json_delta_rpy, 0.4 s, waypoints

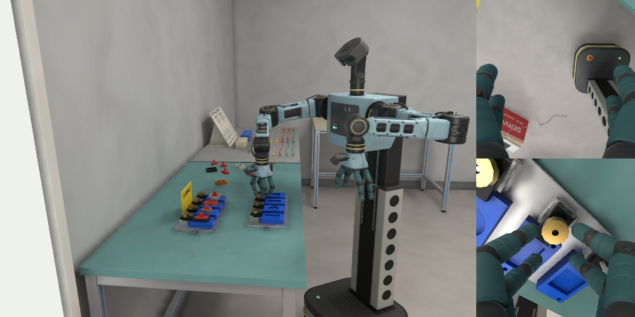R 497 -46 63, 0 1 -100, 20 -98 -1, 31, tips 19 -24 131, 19 23 131, -19 23 131, -19 -23 131. L 373 400 199, 0 0 -100, 0 -100 0, 112, tips 19 66 131, 19 -66 131, -19 -66 131, -19 66 131. Base. Camera 1151 1347 621, -35 -90 -25, -93 37 -3

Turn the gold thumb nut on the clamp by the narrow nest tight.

{"right": {"position": {"x": 13.8, "y": -14.1, "z": 0.0}, "rotation": {"roll": -0.1, "pitch": -0.2, "yaw": 64.7}, "thumb": {"thumb_x": 0.2, "thumb_y": -0.5, "thumb_z": -0.1}, "index": {"index_x": 0.0, "index_y": 0.3, "index_z": 0.7}, "middle": {"middle_x": 0.0, "middle_y": 0.9, "middle_z": 0.0}}, "left": {"position": {"x": 0.2, "y": -0.6, "z": 0.1}, "rotation": {"roll": 0.1, "pitch": -0.1, "yaw": 0.0}}, "base": {"forward": 0.0, "left": 0.2, "turn_left": 0.0}}
